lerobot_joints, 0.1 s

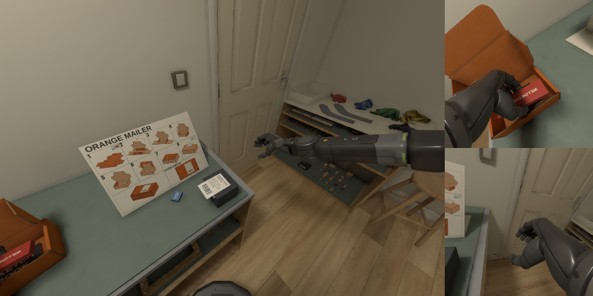R joints 110 44 -134 95 5 -11 131, 601 -164 958, 23 46 -86, 94 12 32, 44, tips 15 17 124, 21 77 126, 4 76 125, -12 77 121, -28 79 109. L joints 93 134 -104 120 69 -42 36, 196 595 915, 9 -11 -99, -77 -64 0, 37, tips 15 -20 124, 21 -71 126, 4 -72 125, -13 -72 122, -27 -68 109. Torso joints 297. Base. Head 0 38. Camera 94 1 1398, 76 0 -64, 0 -100 0
{"right_j1.pos": 110.4, "right_j2.pos": 44.2, "right_j3.pos": -134.1, "right_j4.pos": 95.3, "right_j5.pos": 5.2, "right_j6.pos": -10.8, "right_j7.pos": 130.9, "right_grip.pos": 46, "right_thumb_x.pos": 15.3, "right_thumb_y.pos": 17.3, "right_thumb_z.pos": 124.3, "right_index_x.pos": 20.7, "right_index_y.pos": 76.7, "right_index_z.pos": 125.7, "right_middle_x.pos": 3.8, "right_middle_y.pos": 76.0, "right_middle_z.pos": 125.1, "right_ring_x.pos": -12.3, "right_ring_y.pos": 76.7, "right_ring_z.pos": 121.3, "right_little_x.pos": -27.9, "right_little_y.pos": 78.6, "right_little_z.pos": 109.3, "left_j1.pos": 92.7, "left_j2.pos": 134.2, "left_j3.pos": -104.0, "left_j4.pos": 119.9, "left_j5.pos": 68.7, "left_j6.pos": -42.5, "left_j7.pos": 36.3, "left_grip.pos": 39, "left_thumb_x.pos": 14.7, "left_thumb_y.pos": -19.5, "left_thumb_z.pos": 124.4, "left_index_x.pos": 20.8, "left_index_y.pos": -71.4, "left_index_z.pos": 125.6, "left_middle_x.pos": 4.3, "left_middle_y.pos": -71.7, "left_middle_z.pos": 125.2, "left_ring_x.pos": -12.6, "left_ring_y.pos": -72.0, "left_ring_z.pos": 121.8, "left_little_x.pos": -27.2, "left_little_y.pos": -67.8, "left_little_z.pos": 109.0, "t1.pos": 297.1, "forward.pos": 0.0, "left.pos": 0.0, "turn_left.pos": 0.0, "pan.pos": -0.1, "tilt.pos": 38.0}

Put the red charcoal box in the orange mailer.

{"right_j1.pos": 110.8, "right_j2.pos": 44.2, "right_j3.pos": -134.4, "right_j4.pos": 95.4, "right_j5.pos": 5.4, "right_j6.pos": -10.8, "right_j7.pos": 130.9, "right_grip.pos": 46, "right_thumb_x.pos": 15.4, "right_thumb_y.pos": 17.3, "right_thumb_z.pos": 124.3, "right_index_x.pos": 20.7, "right_index_y.pos": 76.5, "right_index_z.pos": 125.7, "right_middle_x.pos": 3.8, "right_middle_y.pos": 76.2, "right_middle_z.pos": 125.1, "right_ring_x.pos": -12.3, "right_ring_y.pos": 76.7, "right_ring_z.pos": 121.2, "right_little_x.pos": -27.9, "right_little_y.pos": 78.7, "right_little_z.pos": 109.3, "left_j1.pos": 95.6, "left_j2.pos": 133.3, "left_j3.pos": -107.2, "left_j4.pos": 116.6, "left_j5.pos": 62.8, "left_j6.pos": -43.4, "left_j7.pos": 43.8, "left_grip.pos": 23, "left_thumb_x.pos": 14.3, "left_thumb_y.pos": -32.8, "left_thumb_z.pos": 122.1, "left_index_x.pos": 20.6, "left_index_y.pos": -64.6, "left_index_z.pos": 124.4, "left_middle_x.pos": 4.6, "left_middle_y.pos": -66.9, "left_middle_z.pos": 124.0, "left_ring_x.pos": -12.4, "left_ring_y.pos": -70.5, "left_ring_z.pos": 120.8, "left_little_x.pos": -27.2, "left_little_y.pos": -68.1, "left_little_z.pos": 109.0, "t1.pos": 295.7, "forward.pos": -0.1, "left.pos": 0.0, "turn_left.pos": 0.0, "pan.pos": -0.2, "tilt.pos": 38.0}
